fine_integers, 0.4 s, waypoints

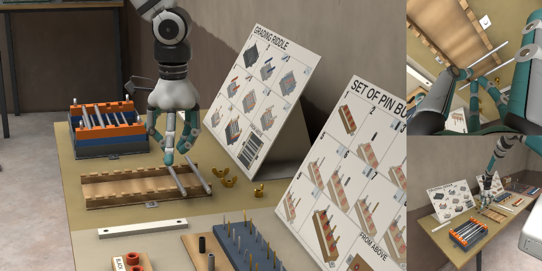R 573 -294 91, 0 0 -100, 99 -13 0, 15, tips 0 -15 147, 113 -37 129, 8 12 147, -9 13 147, -111 -36 131. Base. Camera 146 -1547 578, 34 88 -33, 93 -37 -1
57348,-29356,9060,-23570,-20767,29,1484,0,-1550,14675,11322,-3692,12877,847,1224,14669,-933,1284,14666,-11121,-3613,13074,0,0,0

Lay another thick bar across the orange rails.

57308,-29325,3044,-23571,-20764,26,1498,0,-1514,14677,11354,-3663,12839,835,1212,14670,-947,1287,14664,-11317,-3717,12876,-3,4,1
